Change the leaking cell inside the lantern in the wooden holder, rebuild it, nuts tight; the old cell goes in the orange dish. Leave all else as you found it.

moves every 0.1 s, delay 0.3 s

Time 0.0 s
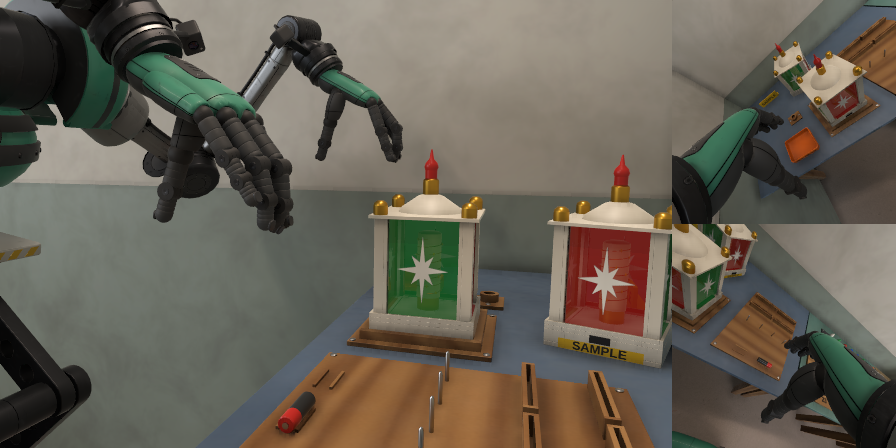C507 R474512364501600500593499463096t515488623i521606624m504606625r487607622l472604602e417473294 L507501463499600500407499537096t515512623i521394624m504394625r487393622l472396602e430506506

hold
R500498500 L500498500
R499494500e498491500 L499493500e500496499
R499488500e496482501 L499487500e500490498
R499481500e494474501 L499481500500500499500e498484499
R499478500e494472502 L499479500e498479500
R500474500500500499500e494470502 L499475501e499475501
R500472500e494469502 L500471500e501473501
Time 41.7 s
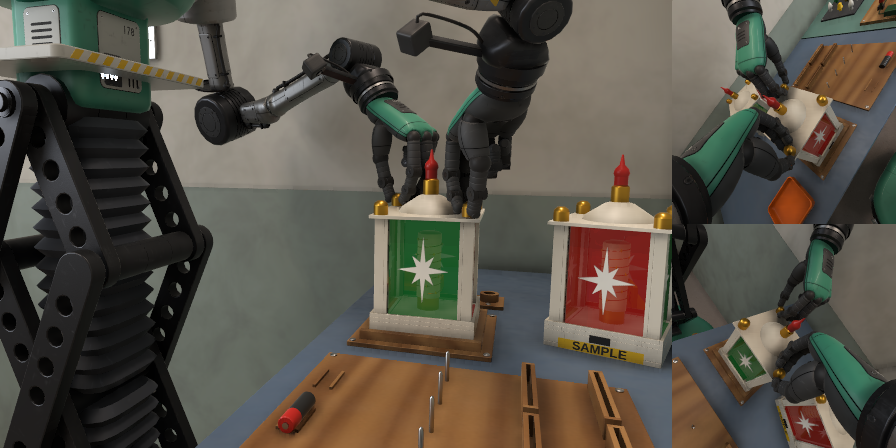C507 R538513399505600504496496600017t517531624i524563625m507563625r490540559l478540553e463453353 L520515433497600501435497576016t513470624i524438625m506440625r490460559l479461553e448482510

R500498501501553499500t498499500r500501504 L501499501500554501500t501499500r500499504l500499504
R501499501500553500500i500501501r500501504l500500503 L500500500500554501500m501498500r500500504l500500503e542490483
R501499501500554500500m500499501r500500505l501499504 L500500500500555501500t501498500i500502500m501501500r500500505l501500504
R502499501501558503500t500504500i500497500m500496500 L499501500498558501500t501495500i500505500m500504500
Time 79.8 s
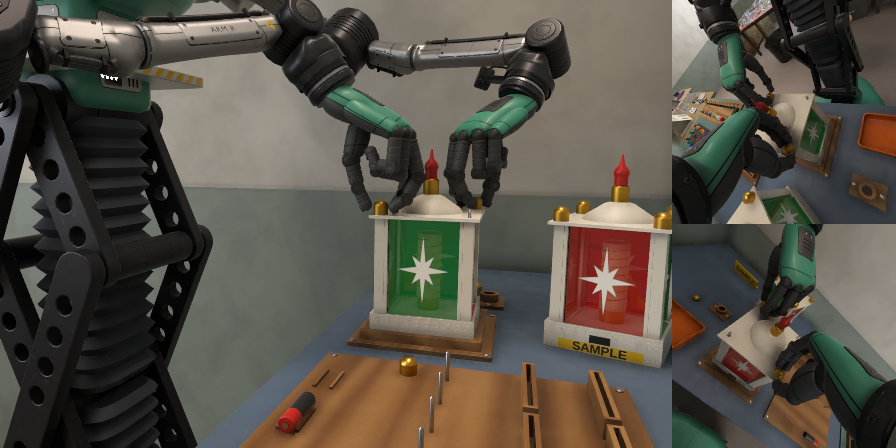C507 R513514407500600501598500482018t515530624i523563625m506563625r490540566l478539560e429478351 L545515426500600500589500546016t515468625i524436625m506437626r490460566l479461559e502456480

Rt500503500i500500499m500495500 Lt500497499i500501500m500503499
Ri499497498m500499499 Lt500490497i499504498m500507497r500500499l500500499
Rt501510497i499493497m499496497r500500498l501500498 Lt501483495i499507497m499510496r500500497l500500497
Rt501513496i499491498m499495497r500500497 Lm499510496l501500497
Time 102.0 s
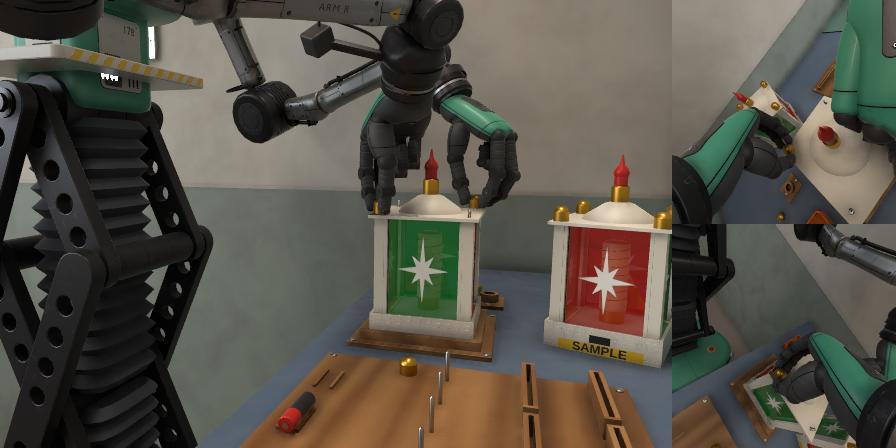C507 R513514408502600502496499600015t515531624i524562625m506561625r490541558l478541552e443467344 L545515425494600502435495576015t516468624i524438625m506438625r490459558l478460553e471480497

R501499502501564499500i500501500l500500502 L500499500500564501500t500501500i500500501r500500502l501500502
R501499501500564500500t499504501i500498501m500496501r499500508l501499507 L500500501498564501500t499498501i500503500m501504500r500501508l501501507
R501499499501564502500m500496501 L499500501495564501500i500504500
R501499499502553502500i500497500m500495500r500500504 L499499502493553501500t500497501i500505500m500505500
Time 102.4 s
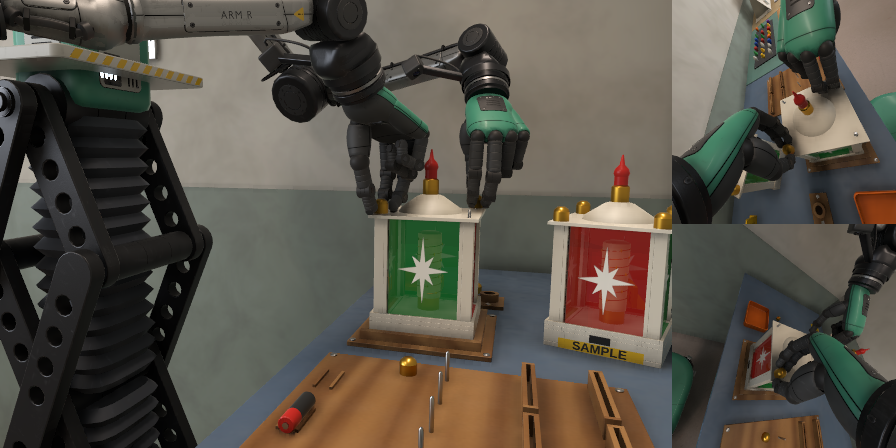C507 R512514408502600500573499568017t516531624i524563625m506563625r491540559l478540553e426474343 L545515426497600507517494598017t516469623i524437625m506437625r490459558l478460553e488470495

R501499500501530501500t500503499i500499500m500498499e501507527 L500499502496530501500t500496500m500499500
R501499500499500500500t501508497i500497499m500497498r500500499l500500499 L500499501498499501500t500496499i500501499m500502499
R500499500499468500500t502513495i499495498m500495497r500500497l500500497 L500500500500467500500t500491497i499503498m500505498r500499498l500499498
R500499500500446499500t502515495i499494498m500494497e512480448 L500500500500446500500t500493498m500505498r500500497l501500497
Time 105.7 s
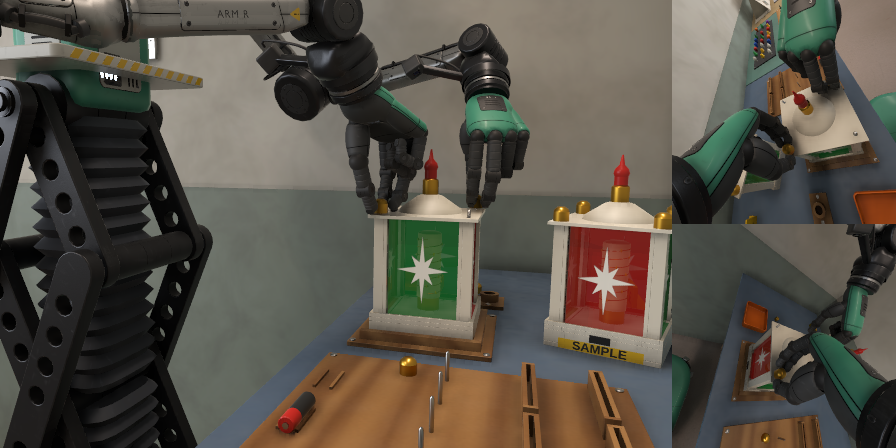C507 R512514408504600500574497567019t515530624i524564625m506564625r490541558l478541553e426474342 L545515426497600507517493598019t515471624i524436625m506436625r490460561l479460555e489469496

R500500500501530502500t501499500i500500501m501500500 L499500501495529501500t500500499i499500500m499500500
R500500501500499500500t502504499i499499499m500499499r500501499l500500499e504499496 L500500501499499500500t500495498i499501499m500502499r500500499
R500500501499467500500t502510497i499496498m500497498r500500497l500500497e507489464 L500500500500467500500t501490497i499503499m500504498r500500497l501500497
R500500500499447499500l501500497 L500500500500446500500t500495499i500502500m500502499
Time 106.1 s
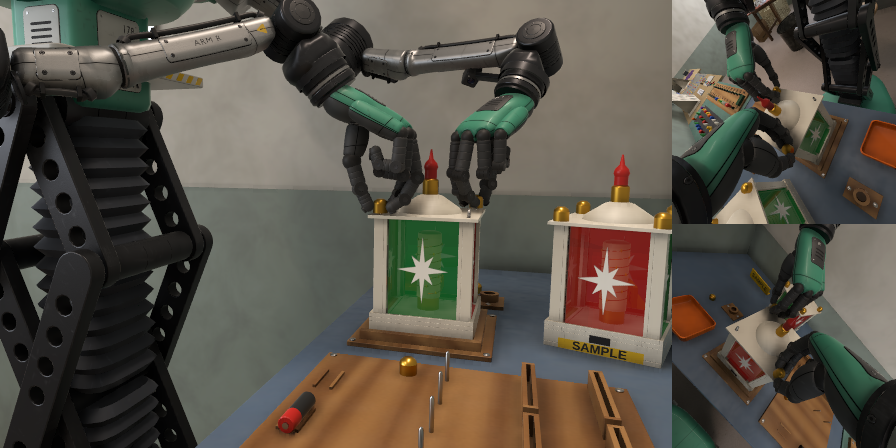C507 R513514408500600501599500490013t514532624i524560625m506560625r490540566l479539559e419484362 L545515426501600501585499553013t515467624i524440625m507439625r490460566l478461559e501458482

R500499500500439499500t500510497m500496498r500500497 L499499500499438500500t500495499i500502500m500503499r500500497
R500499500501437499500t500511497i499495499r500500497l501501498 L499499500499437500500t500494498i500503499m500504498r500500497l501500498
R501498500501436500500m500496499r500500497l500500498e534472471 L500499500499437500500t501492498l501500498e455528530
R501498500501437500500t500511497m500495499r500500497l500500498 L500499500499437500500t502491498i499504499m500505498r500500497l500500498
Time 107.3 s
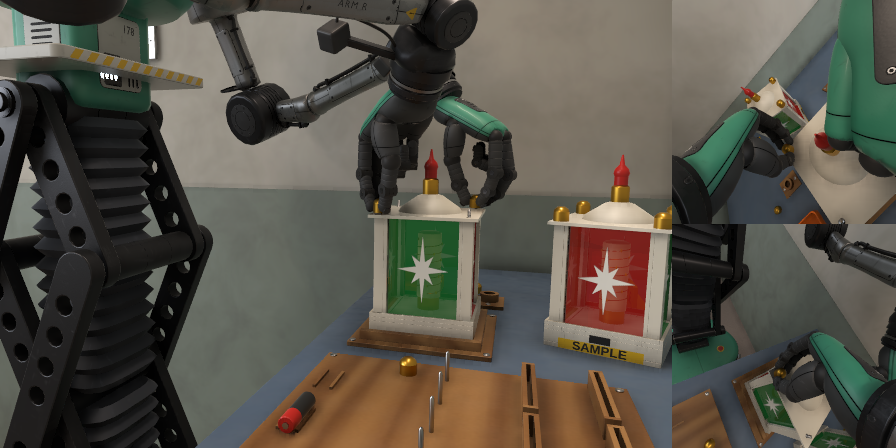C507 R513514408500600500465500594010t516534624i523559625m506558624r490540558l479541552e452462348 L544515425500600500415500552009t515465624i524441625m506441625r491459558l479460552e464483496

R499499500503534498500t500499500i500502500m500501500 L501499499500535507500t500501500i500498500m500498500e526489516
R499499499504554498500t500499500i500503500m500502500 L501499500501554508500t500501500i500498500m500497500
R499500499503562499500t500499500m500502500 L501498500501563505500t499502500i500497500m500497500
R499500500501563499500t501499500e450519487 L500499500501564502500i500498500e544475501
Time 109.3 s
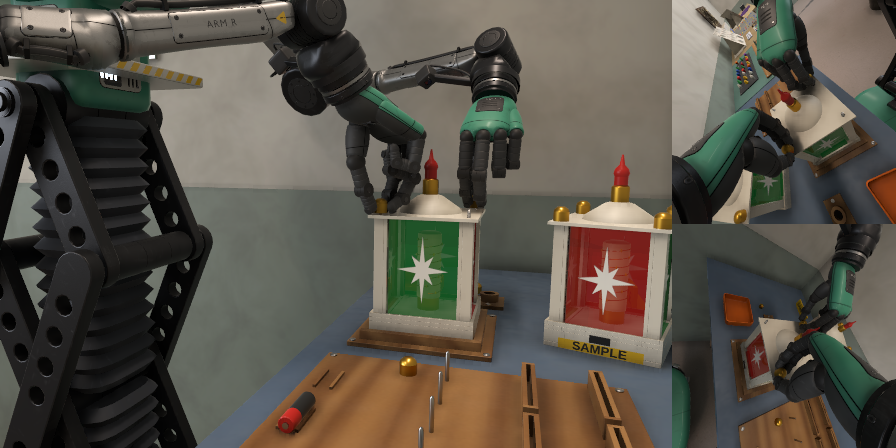C507 R512514408500600499580501560010t516535623i523559624m506559624r490540562l479539556e426476345 L545515426500600501525499597011t515465624i524440625m507439625r490460561l479460556e488470497

R501498501501437500500 L501499499499437499500t501487496i499506498m500508497l500499498
R500498501501448500500t499513496i499494498m500494498r500501498l500501499 L501498499499448500500m500507497
R500498501501470501500 L501498500500470499500r500499499l500499499
Rt500507498i500497499m500497499 Lt501492498i499503499m500503499
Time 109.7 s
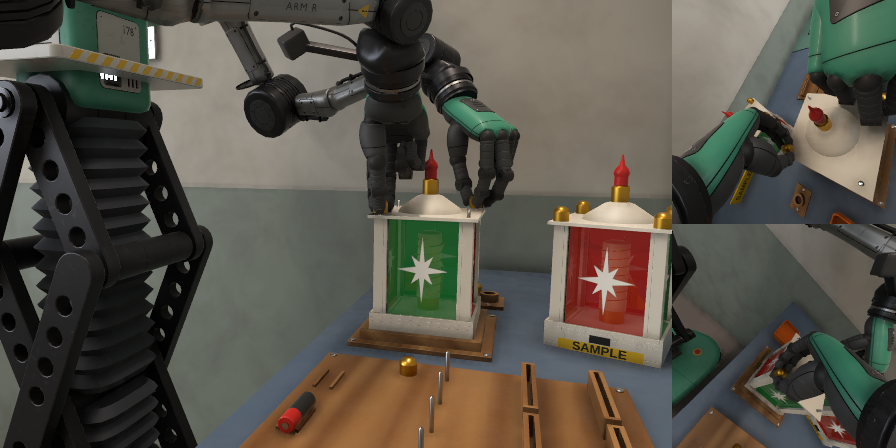C507 R513514408501600499504501600009t515535624i523559625m506559624r490540559l479539553e443467343 L544515426500600501441499581009t515465624i524440625m506440625r490460558l479460553e470480501

Rt501501500i500499500m500500499r500500501l500499501 L501498500501499500500t500499500i500499500m500501500r500500501l500500501
R499499500501511499500t501499500i500501500m500501500 L501498500501512502500t500501500m500499500r500501501l500501501
R499499500503534498500t500499500i500502500m500502500 L501499499500535506500i500498500m500498500
R499499499504554497500t500499499i500503500m500503500 L501499500501554508500t500501500i500498500m500497500
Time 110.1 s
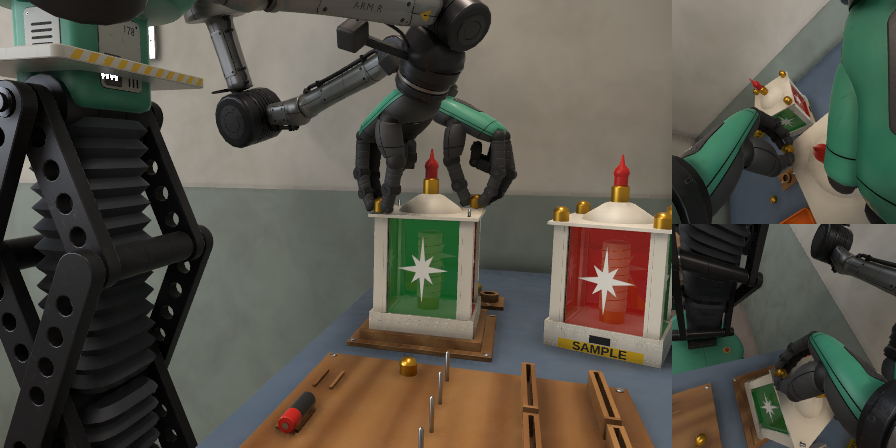C507 R513514408500600501457499590009t515534624i523559625m506559625r491541557l479540552e454462350 L544515425501600500410501544009t515465624i524441625m506440625r490458557l478459552e461484492

R499499499503562498500t500499499i500503500m500503500 L501498500501562506500t500501499i500497500m500497500e546477514
R499500500501563500500e450520488 L500498500501564503500t500502499i500498500
R499500501501563500500 L499500500500564501500
R499500502500563500500i500501500m500501500r500500502l501500502 L500500501500564501500t500502500r500500502l501500502
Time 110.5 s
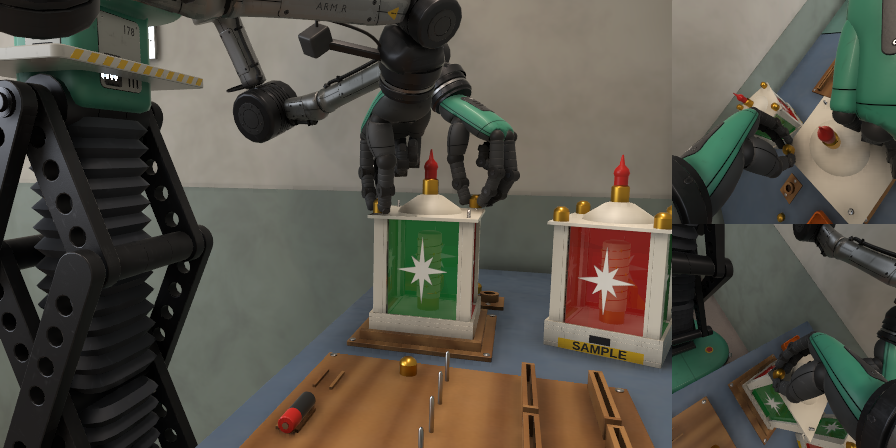C507 R513514408503600503497498600015t515531624i524561625m506561625r491541558l478539553e443466343 L545515425495600502435495576014t516468625i524439625m506438625r490459558l478460553e471480498

R500499502500563500500t500499500m500501500 L500499501500564501500m500499500r500502503l501502503
R502499501500564501500t500503501i500496501m501496501r500499507l500500506e474529553 L500499500498565501500t500497500i500503500m500504500r500500508l501501507
R502500499501564503500m501496501 L500500501494564501500
R501500499502553504500i500495500m500496500e496515549 L500499502493553501500t500496500i500503500m500505500
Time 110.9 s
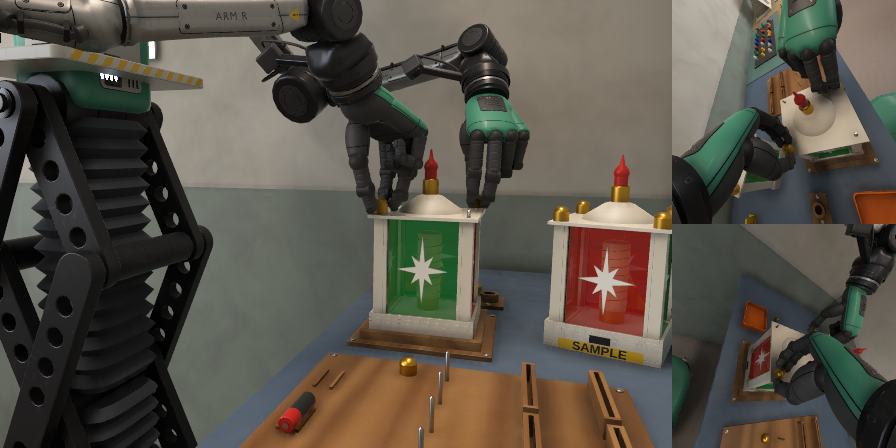C507 R512514408504600500574497567017t515531623i523563625m506563625r491541559l479539553e425475343 L545515426497600507516493598018t515470624i524437625m506436625r490459558l478460553e488470495

R500501499501530502500t500502499i500499499m500500499 L500499502496529501500i500504501m501500500l500500501
R501501500499499500500t501507497i499497498m500498498r499500499l500500499 L500499501499499501500t499497501
R500500501499467500500t502512496i499495498m500495498r500500497l501500497 L499500500500467500500t500498499i499500499m500503499
R500499501499446500500r500500497 L499500500499446500500t500493498i499502498m499506498r500500497l500500498
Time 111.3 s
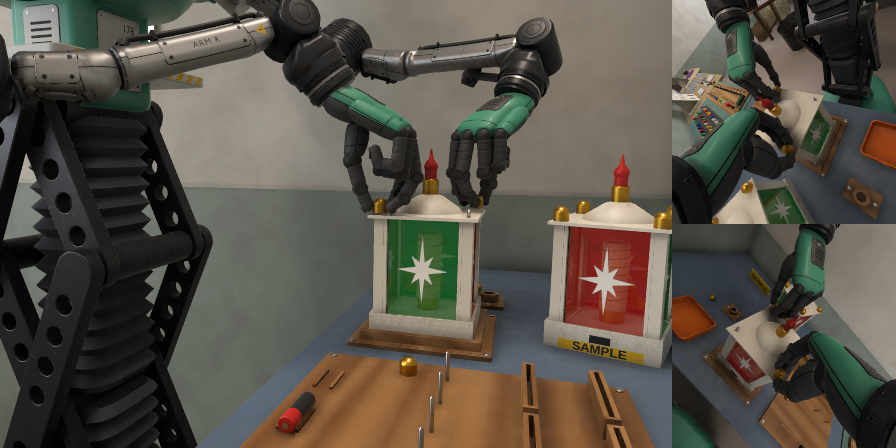C507 R513514408500600501599500490013t514532625i524560626m506560626r491540566l478539559e418484364 L545515426501600501585499553013t516467624i524439625m506439625r490459566l479461560e501458481

R499499500500438499500t502512496m499496498r500500497l501501497 L499500500499438500500t501491496i499502498m499507497l501500497
R500499501501437499500t501511497i499494498r500500497 L500499500499436500500t502489497i499503499e456533536
R500498500501437500500t500512497i499493498m500495498r500500497l500501498 L500499500499436499500t502489497i499504499m500506498r500500497l501499497
R500498500501437500500t499511497r500500497l500500498 L500498500499437499500t501488497m500506498
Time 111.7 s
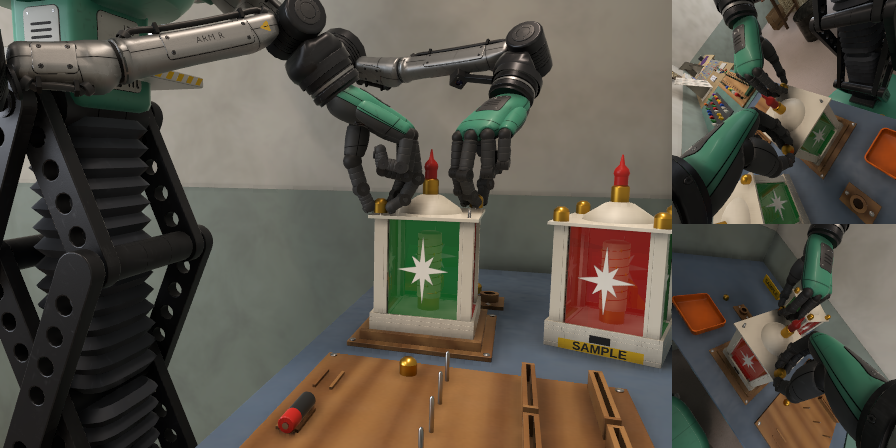C507 R513514408499600499598501521010t515534624i523559625m506558624r490540563l479539557e421481355 L545515426500600501564499577011t515467624i523441625m506440625r490459565l479461559e496464489

R501498501501436500500e543479502 L500498500499438500500t500488496i499506498m500507497r499500497l500500498e455523504
R501498502501436500500r500501497l500501498 L500499499499437500500r499500497l500500498
R500498501501437500500 L500499499499437499500l500500498
R500498501501448500500 L500498500499448499500r500499497l500499498
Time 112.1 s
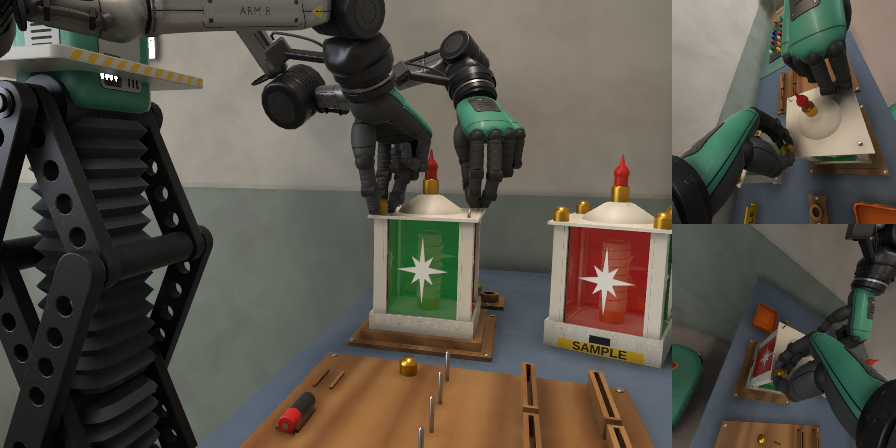C507 R513514408500600499547501588009t516535624i524559625m506558624r490540560l479540554e434470341 L545515426500600501481499598010t516465624i523440625m506440625r491459561l479460556e478475501

R500498501501471500500t499511496r499501499l500501499 L500498500500471499500
L501498500
R499499500500499500500 L500498500501499500500t501487496m499507498r500499499l500499498
Rt498511496r500501499l500500499
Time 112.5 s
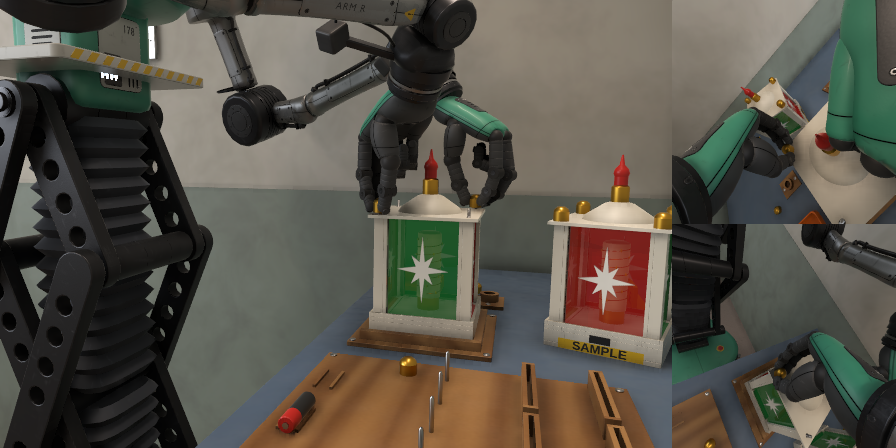C507 R513514408500600500466500594009t516534624i524558625m506558625r491541557l479541552e451463348 L544515425500600500415500552010t516466624i523441625m507441625r490459558l479460553e462484494

L500498500500500500500
Lr500499499
Rt500507498i499497499m500497499 Lt500493498i500503500m500503499
R499498501500499500500t500501500i500499500m500499500 Lt500499500i500501500m500501500r500501500
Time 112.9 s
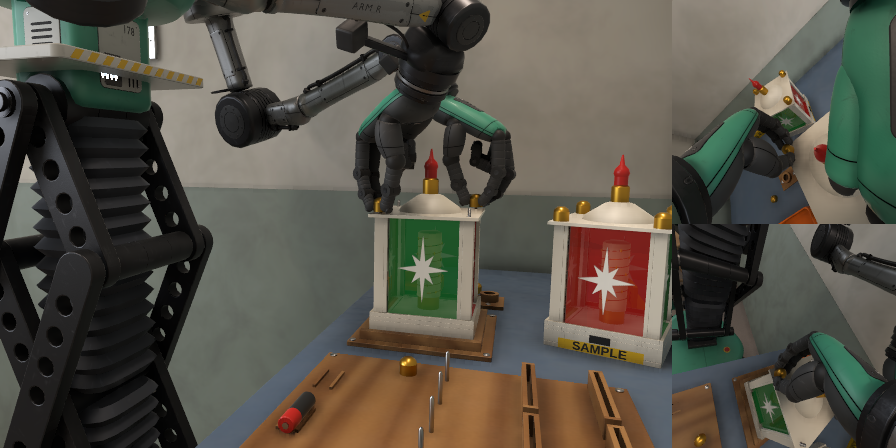C507 R513514408500600500458500591009t515534624i524558625m506558625r490542556l478542551e453462350 L544515425500600500411500545009t516466624i523441625m506441625r490458557l478459551e461484492

Rt500499500i500501500m500501500l500500501 L500499499t500501500i500499500m500499500r500501501
Rt500499500i500502500m500502500 Lt500501500i500498500m500498500
R500499500500511500500t500499500i500503500m500503500 L499499500500511500500t500501499i500497499m500497499
R500500500500534500500t500499500i500503500m500503500 L499500501501534500500t500502500i500497500m500497500
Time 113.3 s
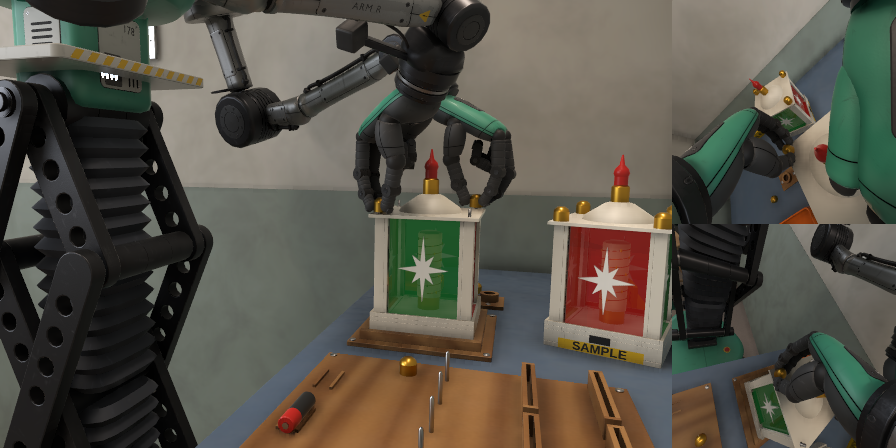C507 R513514408500600500458500591010t515533624i524558625m506558625r490542556l478542551e453462350 L545515425500600500411500545011t516467624i524441625m506441626r490458556l478458551e461484492

R500501500500554501500t500499499 L500501501501554500500t500502500i500498500e533483531
R499501499500562501500 L500500501501562501500m500497500r500500502l500501501
R499500499500563500500i500501500 L500499501500563501500t499501500i500499500r500502503l501503503e544477509
R499500500500563500500i500502500m500502500r500498502l501499502 L500499501500563501500r500501505l501502505
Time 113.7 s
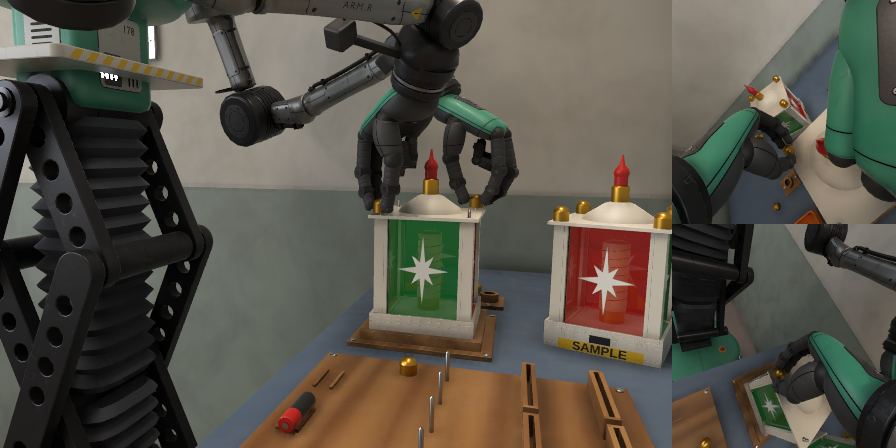C507 R513514408500600500475500597016t515530624i524561625m506561625r490542556l478542552e449464347 L544515425500600500421500561016t516469624i524438625m506438625r490458557l478458551e465483496

R500500501500563500500t500500501r500499504e462523512 L500500500499564501500i500498501
R500500501500563500500l501498505 L501500501500564501500r500500503l500500502
R501499500500563499500t500503501i500495500m500496500r500499508l501498507 L500500501500564501500t500495500i500504500m500505500r500500504l500500504
R501500500499563499500t500505500i500495500 L500500501500563501500i500506500
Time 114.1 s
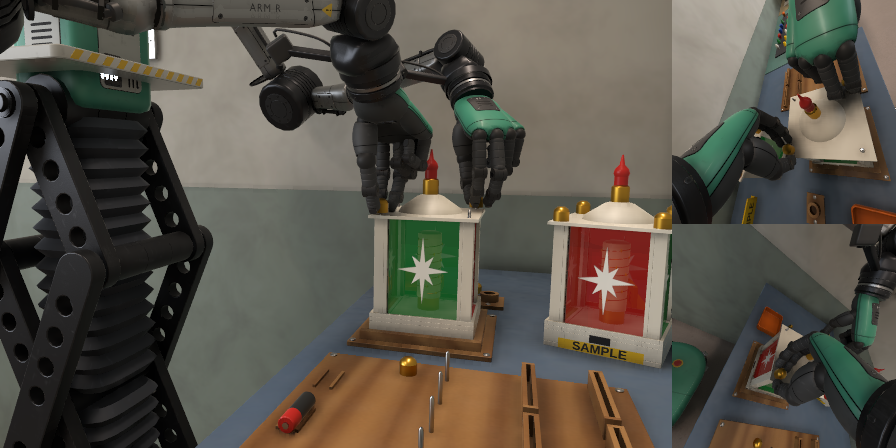C507 R513514408499600500558501581018t515530623i524563625m506562625r490542556l478541552e432471341 L545515426501600502495498600019t515471624i524437625m506435625r490460560l479461554e482474500

R500500499499553500500t500505500i500495500 L499499500500552501500t500495500i500506500m500505500
R500500500499530500500t500501500i500499500m500501500 L499498500500529501500t500499500i500501500m500501500
R500499500499499500500t500505498i499498499m500498499r500501499l500500499 L499499501501499501500t500494498i499502498m500502498r500500499
R500500500499467499500t501511496i499496498m500496498r500500497l500500497 L500500500500467500500t501488496i499504498m500505497r500500497l501500497
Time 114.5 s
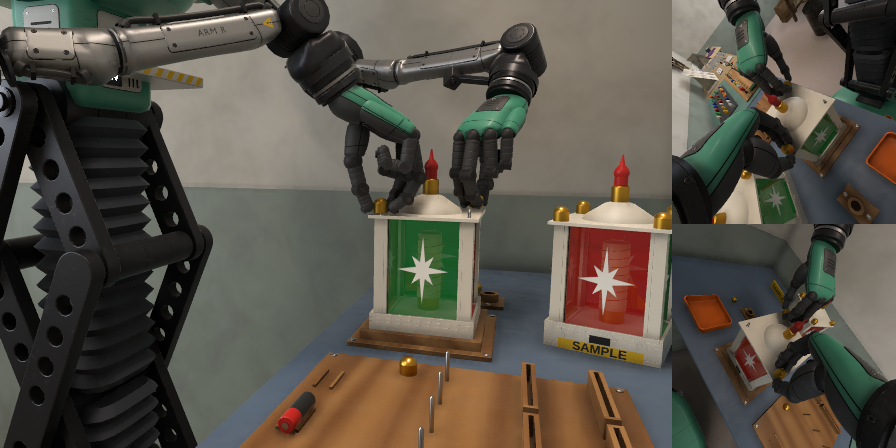C507 R513514408499600501600500508014t515531625i524560625m506561625r490540565l479539559e421482355 L545515426501600500574499567014t515467624i524439626m506438626r490460565l479461558e498461486

R500499500499447499500t501514496i499494498m500494498l501500497 L500500500500446500500t501491497i499503499m500504498
R500498500500438499500r500500497 L499499500499438500500t501491497i499504499m500505498r500500497
R500498501501437500500r500500497l501501497 L499499499499437500500t501490497m500506498r500500497l500500498
R500498500501437500500i499494498m500494498 L500499499499437500500t501489496i499505498l500500498e455528529
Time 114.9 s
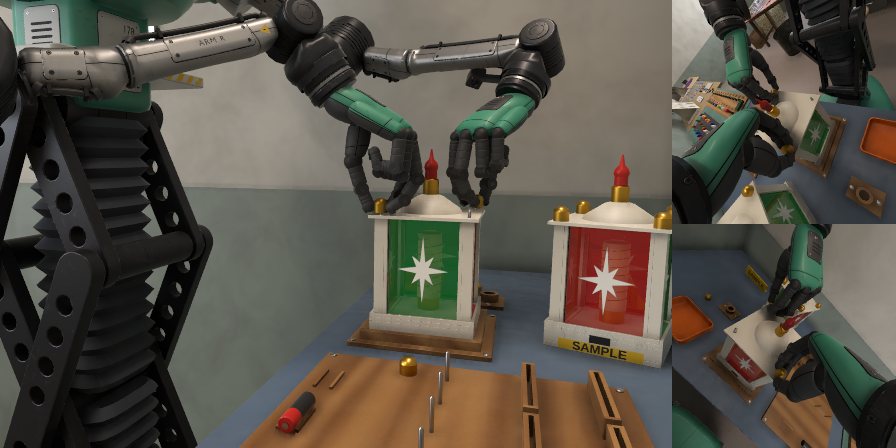C507 R513515408500600500600500501011t515534624i523559625m506560624r490540565l479539559e420482358 L545515426500600501578499562011t515466624i523440625m506439625r490460564l479461559e499460484

R501498500501437499500t501512496r500500497l500500498 L500499499499437500500r500500497l500499498
R501498501501436499500r500501497l500500498e542481504 L500499499499437499500r500500497l501499498
R501498501501436500500 L500499499499438499500t499489496l500499498e458523491
R500498502501436500500 L500499499499438500500
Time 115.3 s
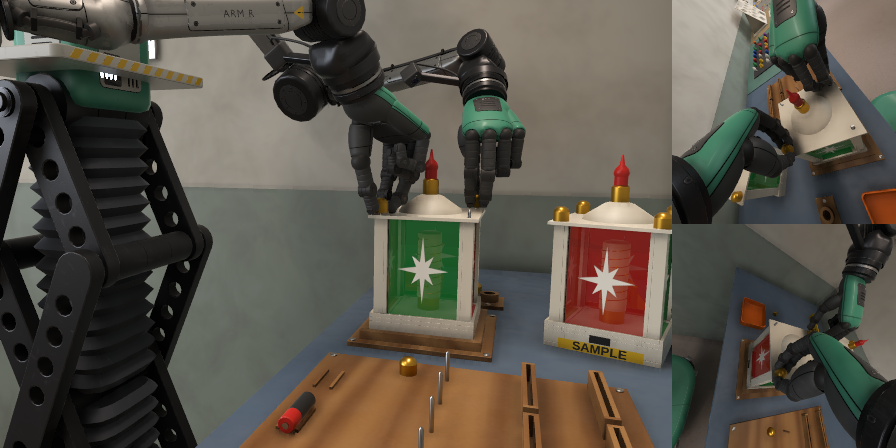C507 R513514408499600499564501577009t515535624i524558625m506560625r490540561l479540555e430472341 L545515426500600501503499600010t516465624i523440625m506440625r490460561l479461555e484472500

R500497501501448500500r500501498l500501498 L500499499499448500500r499499498l500499498
R500497501501471501500 L500499499500470499500
R500498501501490501500
Rt500510497i499496499m499496498r499501499l500501499 L500500500r500498499l500499499
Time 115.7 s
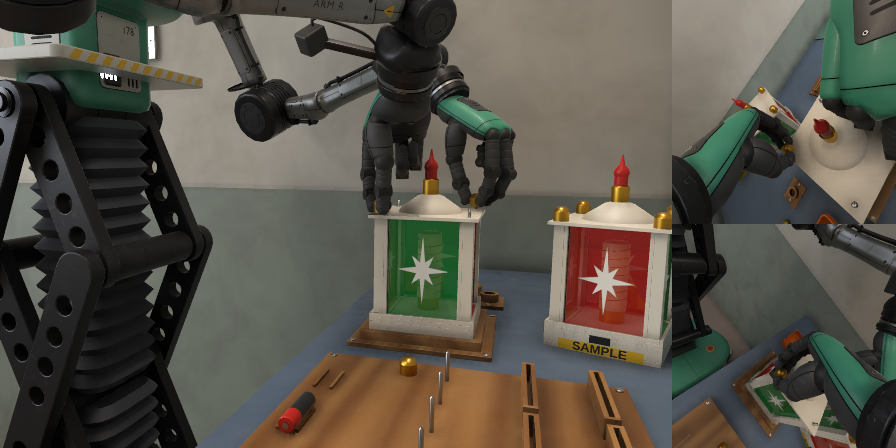C507 R513514408501600499482501598009t516534624i524558625m506559625r490541558l479540553e448464345 L544515425500600500425500567010t516465624i523440625m506440625r491460558l479460553e467481498

Rt500508497i499497499
Rt500509497r499502499
R500499501t501511497i499496499 L500499500
R500498501t500509498i499497499m500497499 L500498500
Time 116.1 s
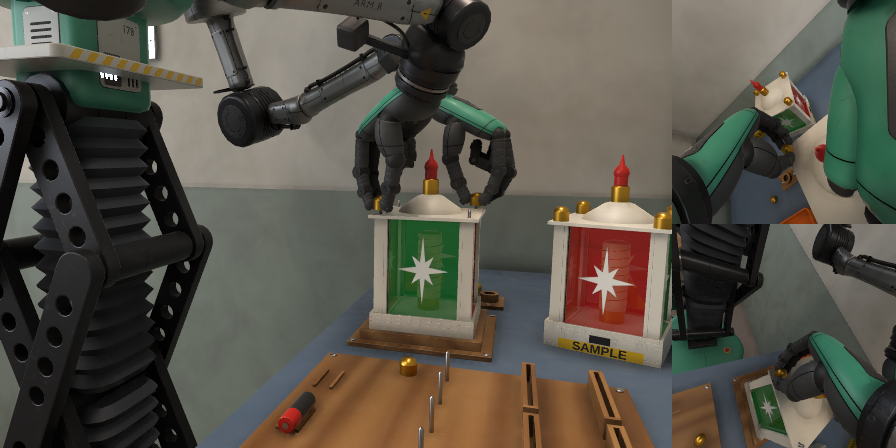C507 R513513408500600501457499590009t515534624i524558625m506559625r490542556l478541551e454461349 L544514425501600500410501545010t516465623i523440625m506440625r490459556l478459551e462484493

Rt500510497i499496499m500496498
R500497501t501511496 L500498500
Rt501513496i499495498m500495498 L500497500
R500497500
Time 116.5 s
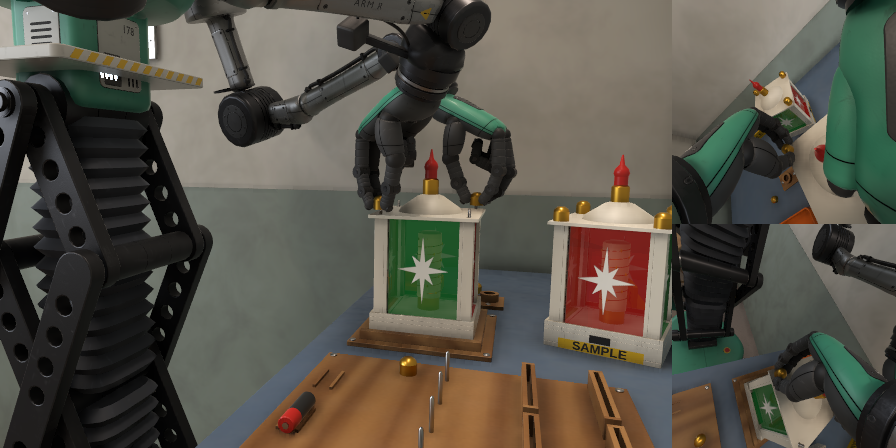C507 R513513408500600501457499590009t515534624i524558625m506559625r490543556l478541551e454461349 L544514425501600500411500545010t516465623i523440625m506440625r490457556l478458551e462484493

R500499500t500510497
Rt500508498i499495499
L500500500
Rt501508498 Lt499489497m500506497
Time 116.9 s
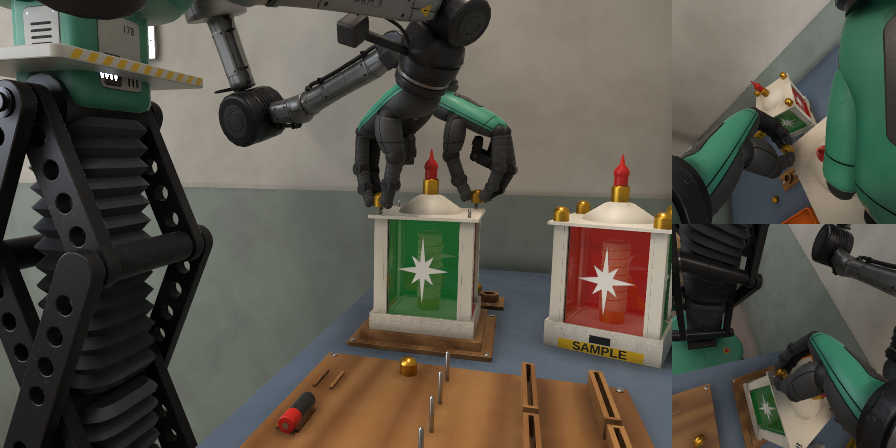C507 R513512408500600501457499590009t515535624i524558625m506559625r490543556l478541551e454461349 L545513425501600500411501545010t516465623i523440625m506440625r490457556l478458551e463484493

hold
hold
R500498500 L500498500
R500497500 L500497500
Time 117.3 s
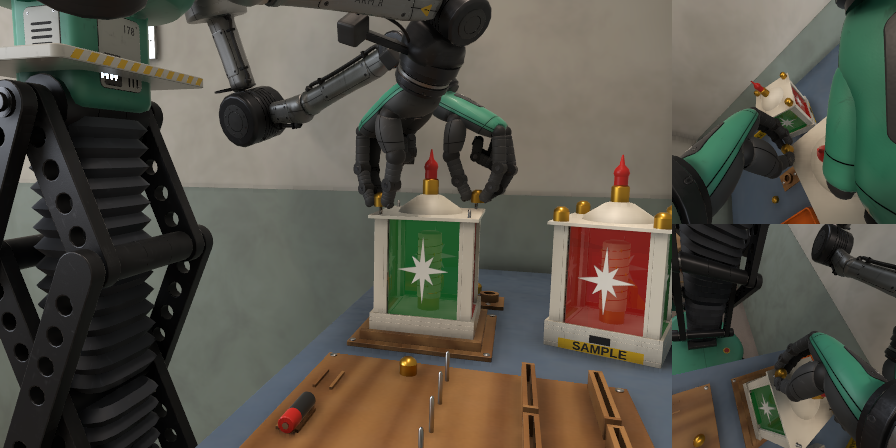C507 R513512408500600501457499590009t514534624i523558625m506559625r490543556l478541551e454461349 L545513425500600500411500545010t516465623i523440625m506440625r490457556l478458551e463484493

R500495500 L500494500
R500492499 L499491501
R500486498 L500485504
R499482495 L502481510
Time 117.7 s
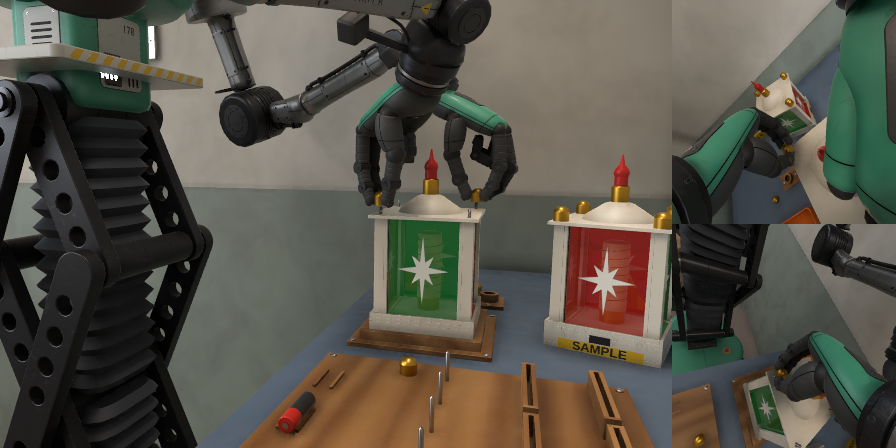C507 R513512408500600501457499590009t514534624i523558625m506559625r490543556l478541551e454461349 L545513425501600500411500545010t515465624i523441625m506440625r490457556l478458551e463483493

R496486477 L506485529
R492495455499501500500 L510496549
R490508447499509500500 L519513553500502501500
R490518453500519501500 L529527542500505500500
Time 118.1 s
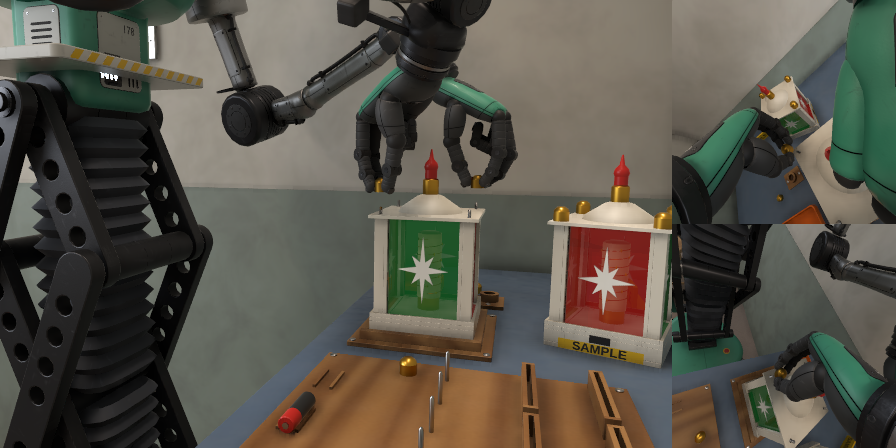C507 R513507407500600501457499590009t514534624i523558625m506559625r490543556l478541551e454460348 L545508427501600500411500545010t515465624i523441625m506440625r490457556l478458551e464483494

R492525468501528501500t501510497 L536540524500508500500
R495528482500533501500t502512496i499495498m500494497 L540547509501509500500
R497529492500534500500t502510497m500495498 L542551501501509500500i500503499
R497528496500534500500t502511497m500494498 L541551499500509499500
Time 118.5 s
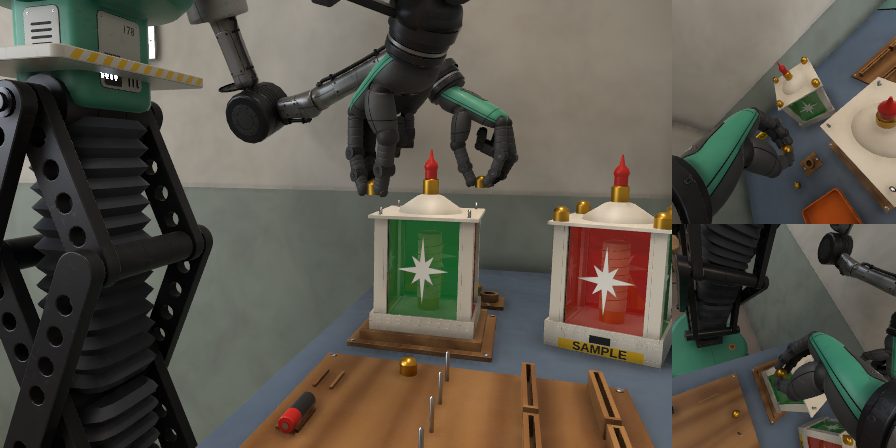C507 R509509389500600500469500595009t514534624i523558625m506559625r490543556l478541551e444460336 L553511445500600500412500548010t515465624i523441625m506440625r490457556l478458551e464481504

R497527497500534500500t501513496i499494498m500493497 L532547499499507499500
R496527497500535500500e470506494 L522542499500505499500
R496529496500535500500 L511537499500503499500
R496531497500534500500 L505532498
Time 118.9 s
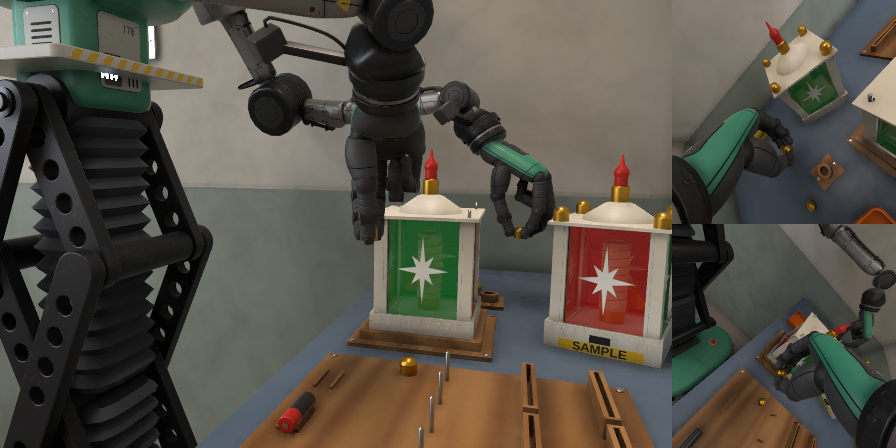C507 R507520384500600501515500599009t515534624i524558625m506559625r490543556l478541551e429465332 L569531448499600501419499558010t515465624i524441625m506439625r490457556l478458551e476477500

R497532498500528499500 L501524498
R497532499499521499500 L500516499
R498531499499512500500 L499508499t500491497i499502499
R499528500500505500500 Lt500494498i500501500m499505498
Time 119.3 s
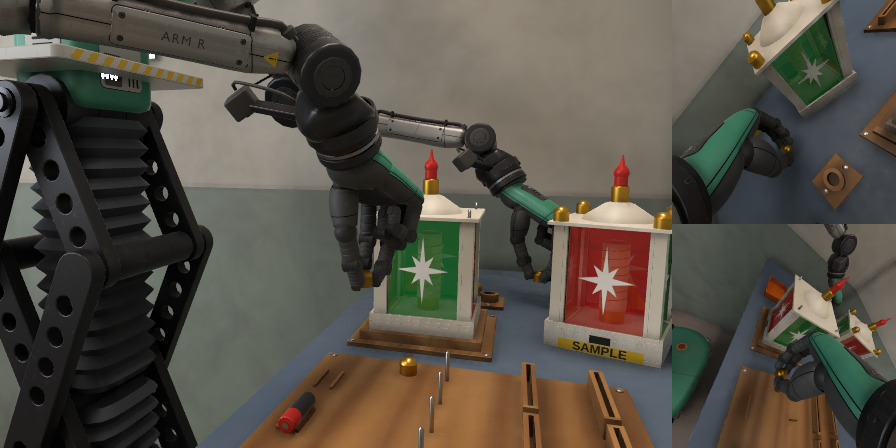C507 R506532382499600501560500580008t514535624i524558625m506559625r490543556l478541551e418468331 L575547448500600500422500562010t515465624i524441625m506439625r490457556l478458551e483474493

R500522500t501510497i499495498m500494497 L500500500
R500515501t501509497m500495497 Lt500493498
R500508500t501508498m500495498 L500500500i499503500
Ri499496499
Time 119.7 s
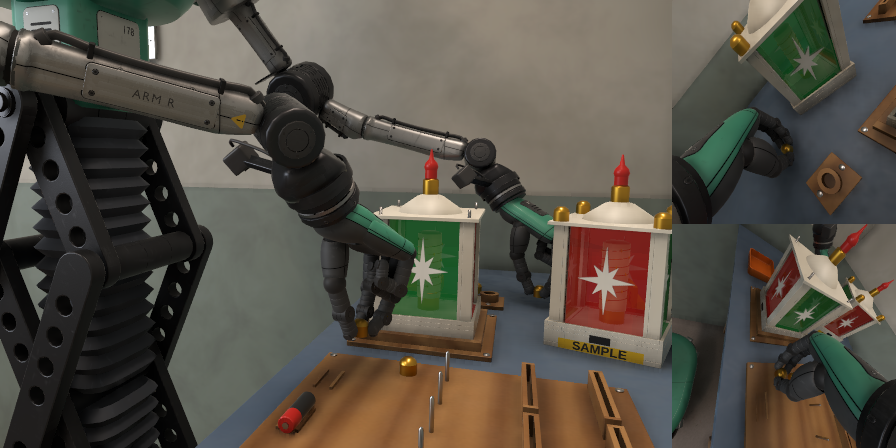C507 R505545382500600501575500566008t514535624i524558625m506559625r490543556l478541551e414472335 L575551447500600500422500562010t515465624i524440625m506439625r490457556l478458551e484474491

Rm500496498
hold
hold
R500501500 L500501500
